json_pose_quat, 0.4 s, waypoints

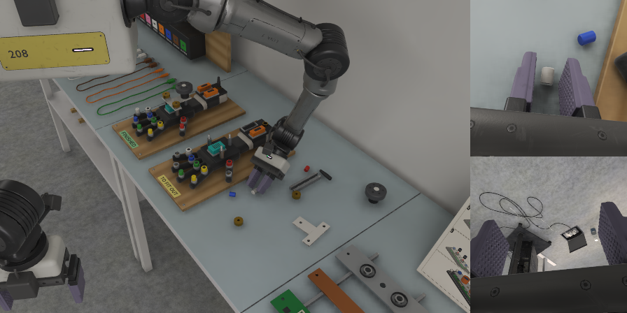R 518 13 336, 0 0 -100, 0 100 0, 94. L 31 424 24, 56 -60 -57, -73 -68 0, 26. Base. Camera 936 260 958, -74 8 -67, 12 99 -1
{"right": {"position": [0.518, 0.013, 0.336], "rotation": [0.000, 0.000, 1.000, 0.000], "gripper": 0.094}, "left": {"position": [0.031, 0.424, 0.024], "rotation": [0.184, 0.813, -0.354, 0.424], "gripper": 0.026}, "base": [0.000, 0.000, 0.000]}

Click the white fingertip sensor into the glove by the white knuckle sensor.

{"left": {"gripper": 0.000}}
